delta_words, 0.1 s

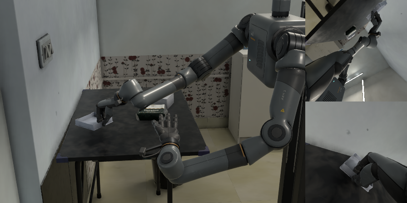R -236 630 1502, -21 98 4, -86 -21 46, 0, tips 17 39 123, 24 53 125, 6 51 124, -13 48 121. L 30 460 1217, -2 -88 47, -7 -47 -88, 26, tips 58 -103 74, 33 -140 100, 6 -151 104, -22 -144 97. Camera 691, -1 34 94, 100 2 0

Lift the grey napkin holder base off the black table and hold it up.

R up 33 tipaway 0 open 1t503523490i499486494m500494497r500497498 L right 0 tipaway 0 open 1t500500500i501498496m500498497r500500500
